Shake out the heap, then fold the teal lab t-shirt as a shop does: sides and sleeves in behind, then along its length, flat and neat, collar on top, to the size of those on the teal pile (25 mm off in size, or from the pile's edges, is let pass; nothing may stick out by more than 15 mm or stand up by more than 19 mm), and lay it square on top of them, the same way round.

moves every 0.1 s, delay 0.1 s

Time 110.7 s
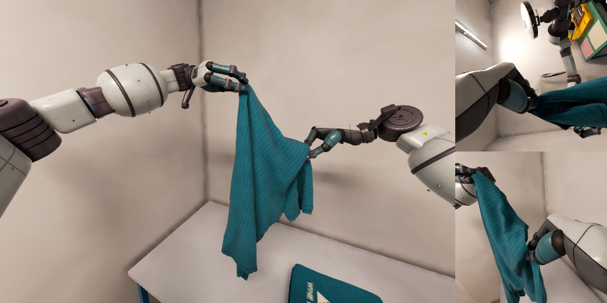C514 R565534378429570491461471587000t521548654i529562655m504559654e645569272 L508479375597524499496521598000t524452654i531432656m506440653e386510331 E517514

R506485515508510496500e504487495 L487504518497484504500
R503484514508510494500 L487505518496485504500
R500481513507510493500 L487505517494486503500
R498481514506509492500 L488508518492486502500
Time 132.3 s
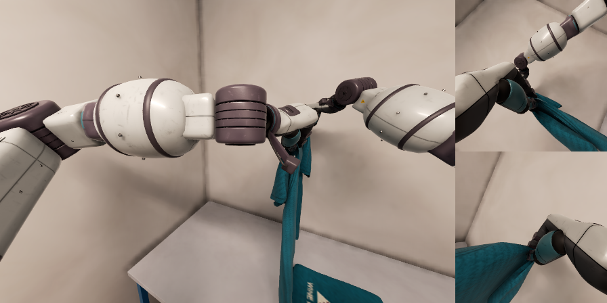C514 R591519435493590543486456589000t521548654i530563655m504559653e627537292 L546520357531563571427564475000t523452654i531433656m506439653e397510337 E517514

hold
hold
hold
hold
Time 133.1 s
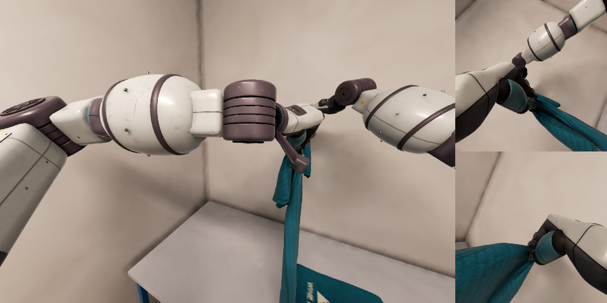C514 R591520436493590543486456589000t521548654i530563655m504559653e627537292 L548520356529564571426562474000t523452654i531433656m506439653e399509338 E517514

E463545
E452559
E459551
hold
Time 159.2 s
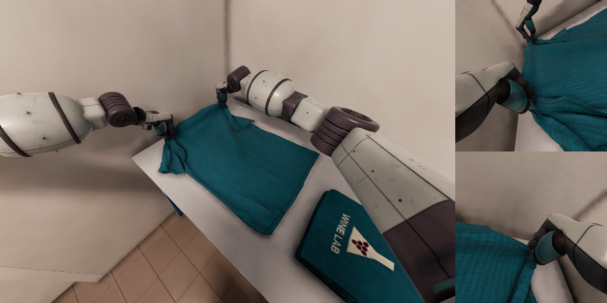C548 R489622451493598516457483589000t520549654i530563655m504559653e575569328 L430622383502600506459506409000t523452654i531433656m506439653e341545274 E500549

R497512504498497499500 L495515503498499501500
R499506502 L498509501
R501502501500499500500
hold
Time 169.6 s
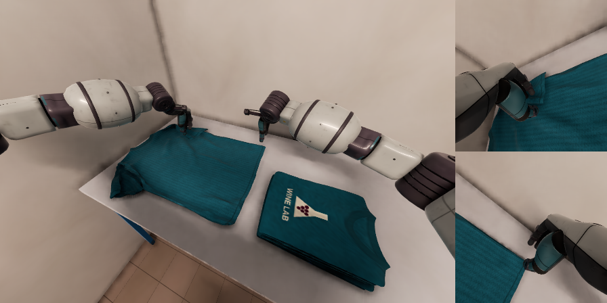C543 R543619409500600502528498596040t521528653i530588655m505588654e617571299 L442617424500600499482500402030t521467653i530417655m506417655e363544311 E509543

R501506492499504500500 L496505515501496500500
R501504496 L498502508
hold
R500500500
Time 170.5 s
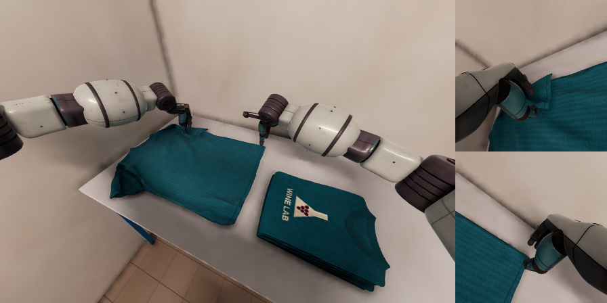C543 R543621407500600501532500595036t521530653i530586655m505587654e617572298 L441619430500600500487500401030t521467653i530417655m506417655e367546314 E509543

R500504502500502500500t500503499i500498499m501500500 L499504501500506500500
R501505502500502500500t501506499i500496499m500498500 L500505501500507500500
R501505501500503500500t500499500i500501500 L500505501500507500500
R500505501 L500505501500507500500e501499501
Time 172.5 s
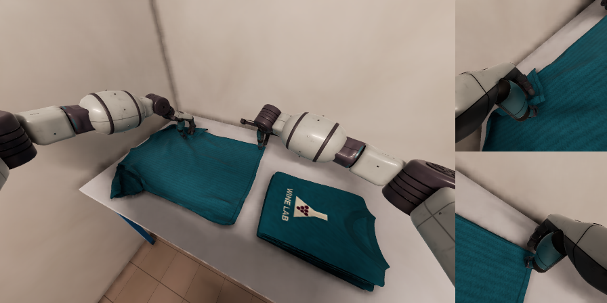C543 R544633409500600500542500591028t521534653i530583655m505582654e613577300 L440632432500600500446500416030t521467653i530417655m506417655e369553315 E509543

hold
hold
hold
hold
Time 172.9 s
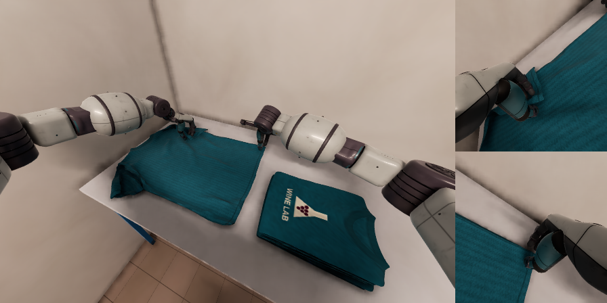C543 R544633409500600500542500591028t521534653i530583655m505582654e613577300 L440633432500600500446500416030t521467653i530417655m506417654e369553315 E509543

hold
hold
R499500500
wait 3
R500502500 L500501500
R500503500 L500502500
R500503500
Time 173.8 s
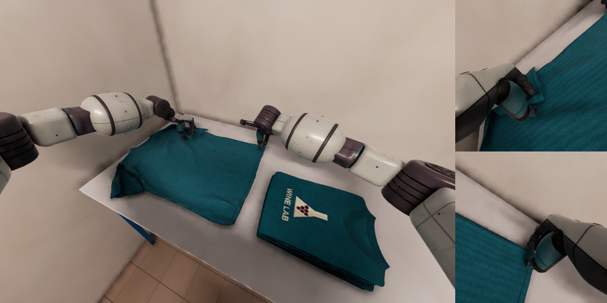C543 R544633409500600500542500591028t521534653i530583655m505582654e613577300 L440633432500600500446500416030t521467653i530417655m506417654e369553315 E509543

hold
hold
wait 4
L499501499
hold
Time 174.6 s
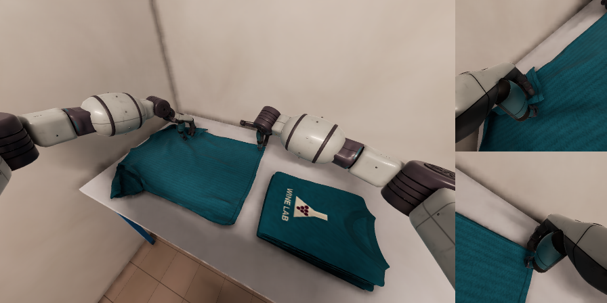C543 R544634409500600500542500591028t521534653i530583655m505582654e613578300 L440634432500600500446500416030t521467653i530417655m506417654e369554315 E509543

hold
L500501500
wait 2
Lt500498500i500502500m500502500
Lt500495500i500505500m500505500
Lt500495500i500505500
Lt500495500i500506500m500505500
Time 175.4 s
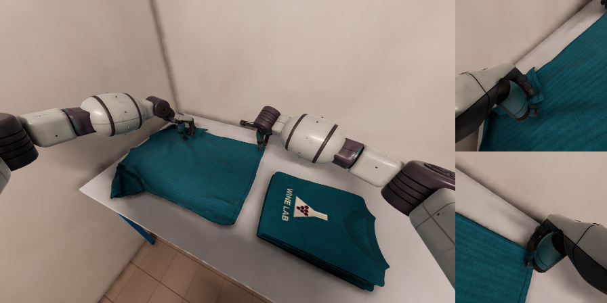C543 R544634409500600500542500591028t521534653i530583655m505582654e613578300 L440634431500600500446500416027t521465653i530418655m506418655e369554315 E509543

Lt500496500i500506500m500505500
Lt500496500i500506500m500505500
Lt500496500i500506500m500505500
Lt500496500i500506500m500505500
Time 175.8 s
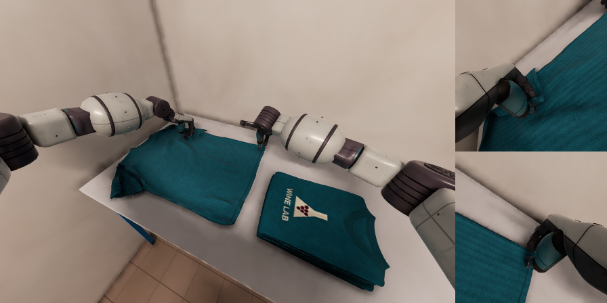C543 R544634409500600500542500591028t521534653i530583655m505582654e613578300 L440634431500600500446500416014t522460653i530425655m506425655e369554315 E509543

Lt500496500i500506500m500505500
Lt500495500i500507500m500505500
Lt500495500i500507499m500505500
Lt500495500i500508499m500505500
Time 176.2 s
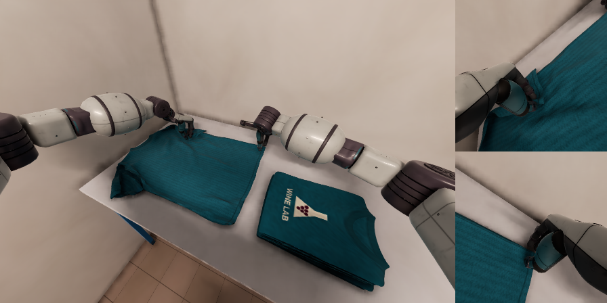C543 R544634409500600500542500591028t521534653i530583655m505582654e613578300 L440634431500600500446500416003t522455653i530432655m506431655e369554315 E509543

Lt500494500m500506500
Lt500493500m500506500
Lt500490497i499508497m500504498
Lt502476491i499517493m501508496
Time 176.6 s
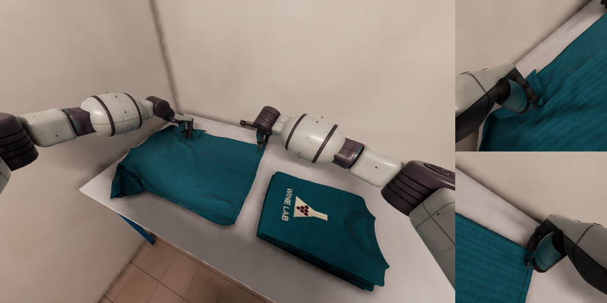C543 R544634409500600500542500591028t521534653i530583655m505582654e613578300 L440634431500600500446500416000t521454655i530435656m506436656e369554315 E509543

Lt504463484i498525489m501512493
Lt505460482i498527488m501513494
Lm501512493
hold
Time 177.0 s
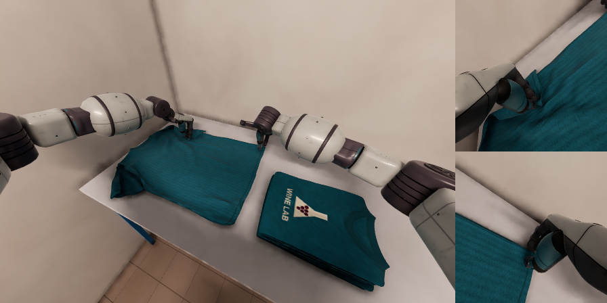C543 R544634409500600500542500591028t521534653i530583655m505582654e613578300 L440634431500600500446500416000t519452654i531438655m505438654e369554315 E509543

hold
hold
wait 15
R500503500501500499500
R500505500503500499500
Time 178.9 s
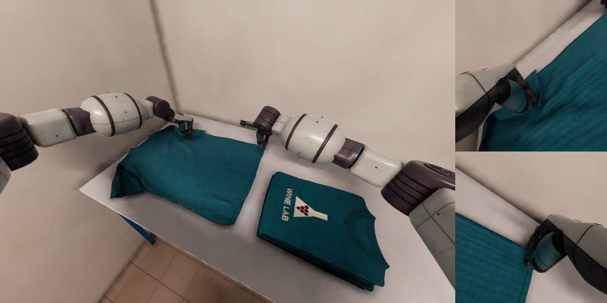C543 R544634409500600500542500591028t521534653i530583655m505582654e613578300 L440634431500600500446500416000t518452654i530440654m506437654e369554315 E509543

R500506500
R500504500
R500505500
hold
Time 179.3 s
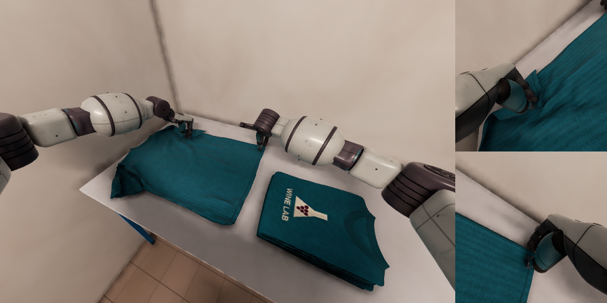C542 R544635409501600502542498591028t521534653i530583655m505582654e613579299 L440634431500600500446500416000t518452654i530440654m506437654e369554315 E509543

hold
Rt501499501
hold
L500501501
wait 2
Rt501503500i500497500m500497500
R500504500t500505500i500495500m500495500
Ri500495500
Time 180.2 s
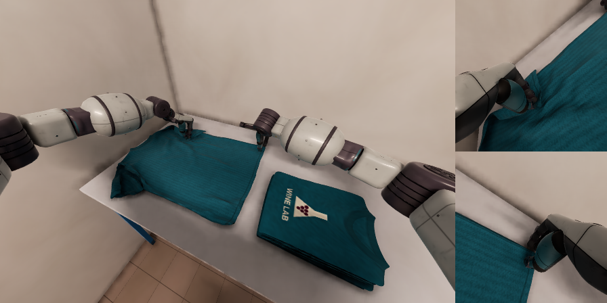C542 R544635409501600502542498591027t521534653i530582655m506582654e613579299 L440634432500600500446500416000t518452654i530440654m506437654e369554315 E509543

Rt500505500i500495500m500495500
Rt501505500i500495500m500495500
Rt501505500i500495500m500495500
Rt501505500i500495500m500495500
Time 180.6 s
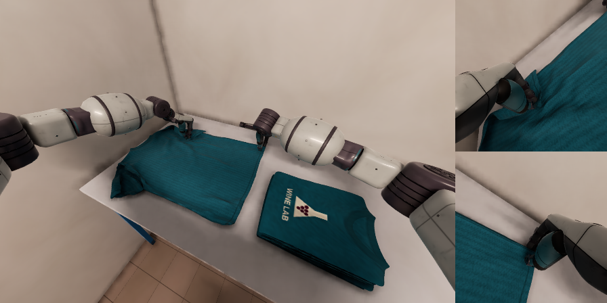C542 R543635409501600502542498591016t521539653i530576655m506575654e613579299 L440634431500600500446500416000t518452654i530440654m506437654e369554315 E509543

Rt500505500i500495500m500495500
Rt500506500i500494500m500495500
Rt500506500i500494500m500495500
Rt500506500i500494500m500495500
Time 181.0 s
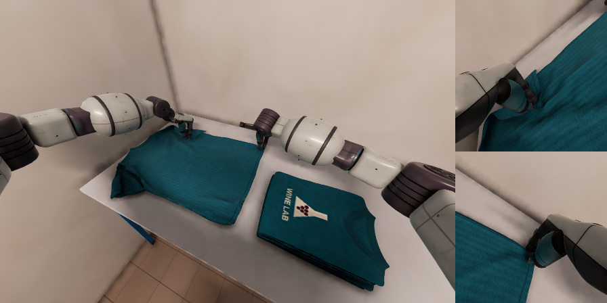C542 R543635409501600502542498591005t521544654i530570655m506569655e613579299 L440634432500600500446500416000t518452654i530440654m506437654e369554315 E509543

Rt500503499i500493499m500494499
Rt500502499m500494500
Rt501511497i499493498m501497499
Rt502525492i499486494m501494496
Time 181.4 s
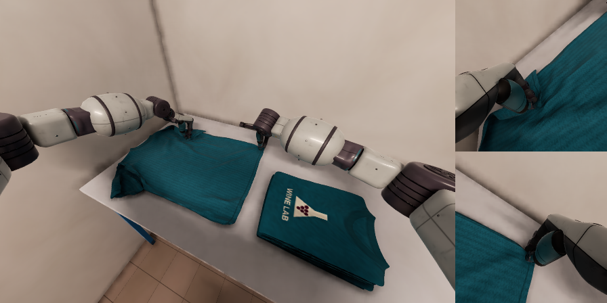C542 R544635409501600502542498591000t521545654i530565655m505564656e613579299 L440634431500600500446500416000t518452654i530440654m506437654e369554315 E509543

Rt504537485i498478489m501490493
Rt505540482i499475488m501488493
hold
Ri497477489
hold
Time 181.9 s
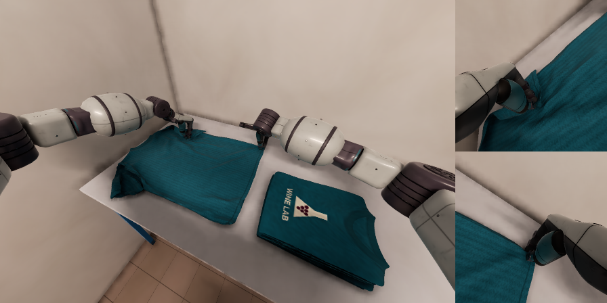C542 R543635409501600502542498591000t519547654i529564655m506565655e613579299 L440634431500600500446500416000t518452654i530440654m506437654e369554315 E509543

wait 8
L500498502
R501503500 L501494504
R501502500 L501489506
R501501500 L502485507
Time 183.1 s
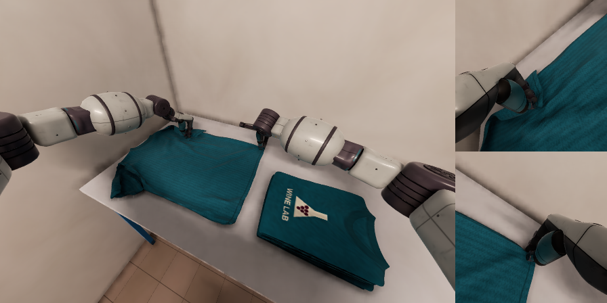C542 R543635409501600502542498591000t519547654i529564655m506565655e613579299 L440632432500600500446500416000t518452654i530440654m506437654e369553315 E509543

R502499499499500500500 L502481508
R501498499 L502480509
R501497500 L502482511501498499500
R500497500 L501485514502495498500e504492504
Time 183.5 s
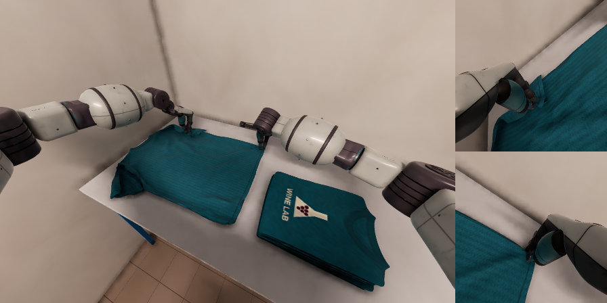C543 R544634408501600501542499591000t519547654i529564655m506565654e614578299 L441624435500600500446500416000t518452654i530440654m506437654e371551317 E509543

R500496500499500500500 L500487516504494498500
R500496499 L500487516504494498500
R501496500 L501488514504494498500
R501498499 L501489513503494498500
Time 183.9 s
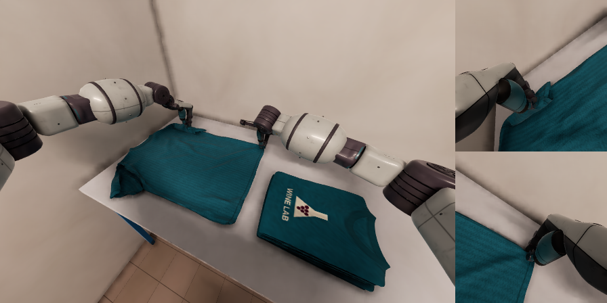C543 R544632408501600501542499591000t519547654i529564655m506564654e614577299 L441619442503600505453506412000t518452654i530440654m506437654e372549318 E509543

R500498499 L501491510503495499500
R500498500499500500500 L501494508502497499500
R500499500 L500497504
hold
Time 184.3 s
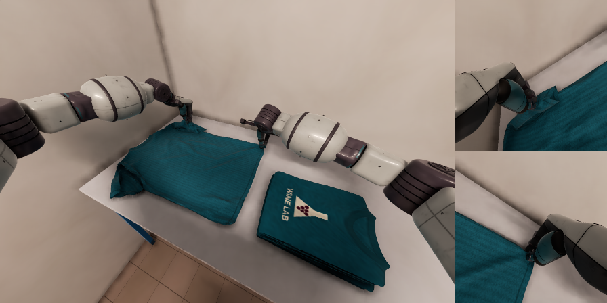C543 R544631408501600500542500591000t519547654i529564655m506564654e614577300 L442615446504600508458509410000t518452654i530440654m506437654e373548319 E509543

L500500500
hold
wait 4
L500500503501498500500
L499500508502497500500
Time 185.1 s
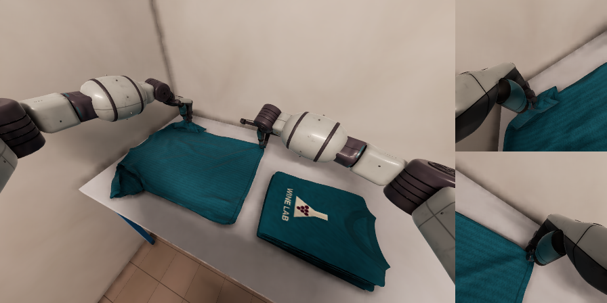C543 R544632408501600500542500591000t519547654i529564655m506564654e614576300 L442615446504600508458509410000t518452654i530440654m506437654e374548319 E509543

L499500513502495499500
L498500516503494499500
L498501519504493499500e509499506
L497501521504492499500e511498507
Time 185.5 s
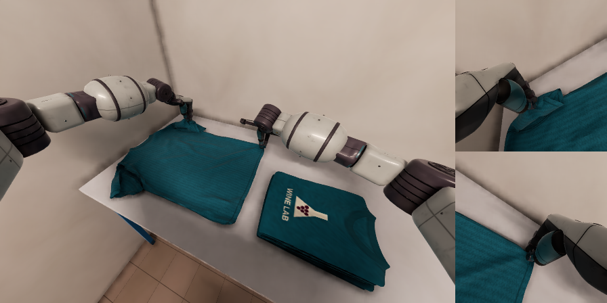C543 R544632408501600500542500591000t519547654i529564655m506564654e614576300 L441615451505599512464512408000t518452654i530440654m506437654e376548321 E509543

L498499522504492499500
L498500522504492499500
L499505522505493499500
L499509521506494499500
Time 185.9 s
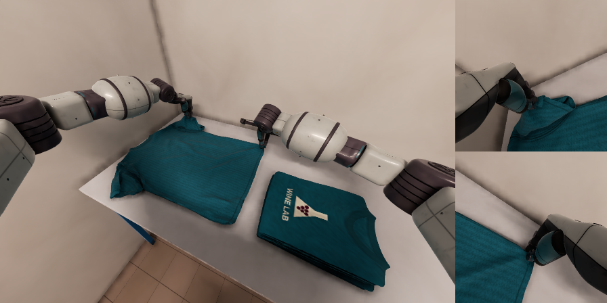C543 R544632408501600500542500591000t519547654i529564655m506564654e614576300 L440615460505598517475518405000t518452654i530440654m506437654e381549324 E509543

L499513520506495500500
L499516519506496500500
L500517519506496499500
L500516519506496499500e517511507
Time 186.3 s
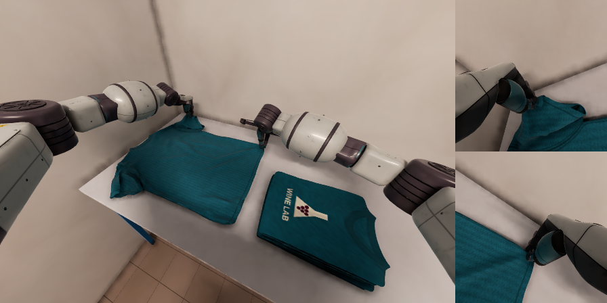C543 R544632408501600500542500591000t519547654i529564655m506564654e614576300 L440619469504597525482525405000t518452654i530440654m506437654e387553327 E509543

L500516518505496499500
L500513516505497500500
L500512512504498500500
L499508509503498500500
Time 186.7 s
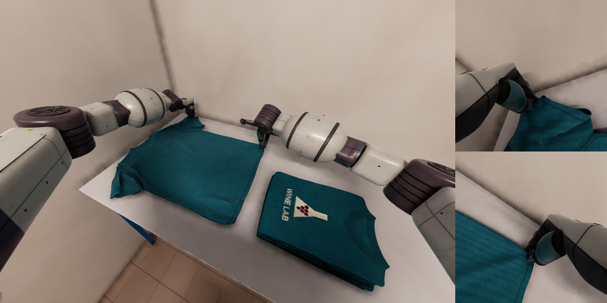C543 R544632408501600500542500591000t519547654i529564655m506564654e614577300 L440626476505595531487532406000t518452654i530440654m506437654e394558330 E509543

L499504505
hold
L500500500501500500500
L500500500
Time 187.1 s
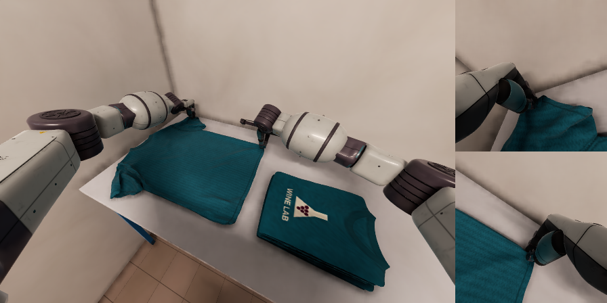C543 R544632408501600500542500591000t519547654i529564655m506564654e614577300 L440628479504594534488534407000t518452654i530440654m506437654e397560331 E509543

hold
hold
hold
R500498500 L500494500
R500495499 L500488499
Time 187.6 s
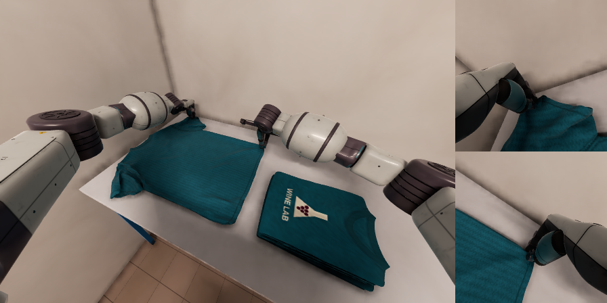C543 R544632408501600500542500591000t519547654i529564655m506564654e614577300 L440628479504594534488535407000t518452654i530440654m506437654e397560331 E509543

R499491498501500500500 L498480496
R498489496 L496477493
R497488494501500499500 L494474489500501500500e479483493
R497488493501500499500 L493475485
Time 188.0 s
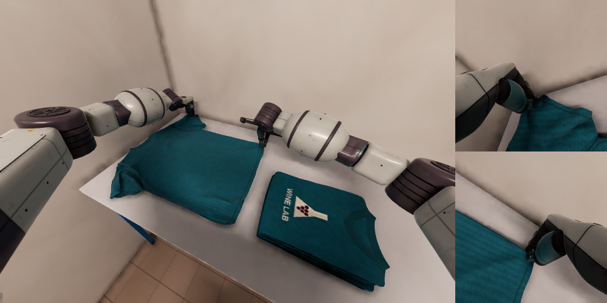C543 R543629407501600501541499591000t519547654i529564655m506564654e614575299 L439621477504594535488535407000t518452654i530440654m506437654e393557329 E509543

R496489491502500499500 L491476482499502500500
R496488490502500499500 L489478479
R495490487502500499500 L487479475499502500500
R494491486503500499500 L486481472499502500500
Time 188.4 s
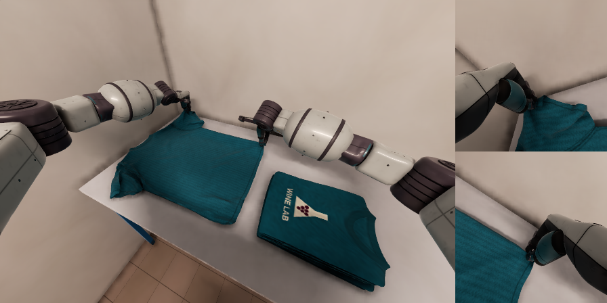C543 R542624404502600503541496591000t519547654i529564655m506564654e616574299 L435611470504594534486534407000t518452654i530440654m506437654e382551324 E509543

R493492485503500499500 L485483469499503500500e467488478
R493493484503500498500 L484486467499503499500e467488476
R493494483503500498500 L483488466499503499500
R492495482503500498500 L482491464498503500500
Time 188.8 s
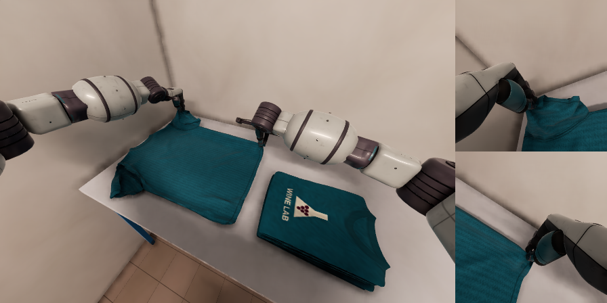C543 R540620398504600508541491591000t519547654i529564655m506564654e618573297 L430604458505594534483534407000t518452654i530440654m506437654e368546315 E509543

R492497482503500498500 L481494462498503500500
R491497482504500498500 L481496462498503500500
R492499481504500498500 L481500462498503500500e472495469
R492500480503499499500 L481502462499503500500e473495468
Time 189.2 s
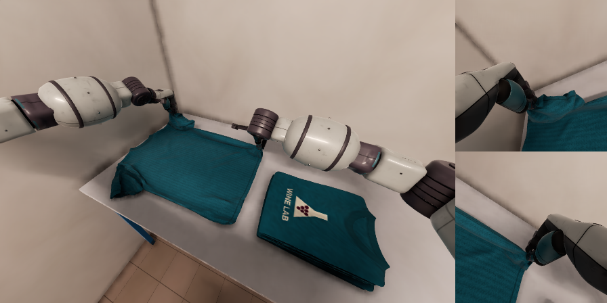C543 R536619391506599513541485590000t519547654i529564655m506564654e620574296 L422601443506595532480533408000t518452654i530440654m506437654e355545303 E509543

R493502481503500499500 L481505462499503500500e475497468
R492503482503500498500e502498500 L482507462498503500500
R492504483503500498500e502489503 L483510464498503499500
R493505483503500498500e501484505 L483513466498503499500
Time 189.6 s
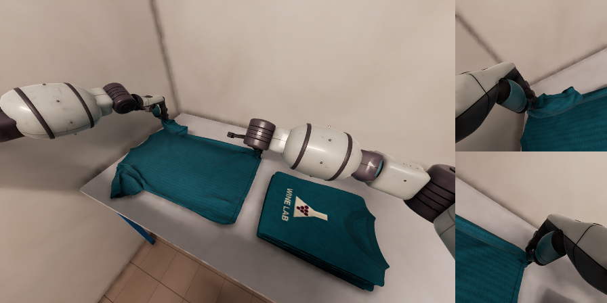C543 R533619383508598519540480589000t519547654i529564655m506564654e621575295 L415602427507595531476532408000t518452654i530440654m506437654e344544290 E509543

R493505485503500499500e501482505 L484515469499503500500
R493508485503500499500e500483506 L485517471499503500500
R495508487502500499500e499487505 L487519474
R495509488502500499500e498492504 L488522476499502500500
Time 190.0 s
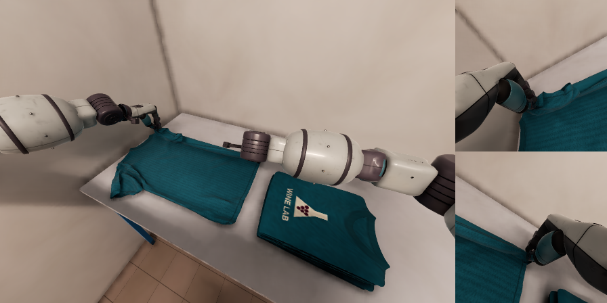C543 R530621377510597524540474588000t519547654i529564655m506564654e622568296 L408608414509595530472531409000t518452654i530440654m506437654e337544278 E509543

R496510491501500499500e497494504 L491523480499502500500
R496511492501500499500e496495504 L491524483
R497511494e496495504 L494525488499501500500
R498511495e498495503 L495524491
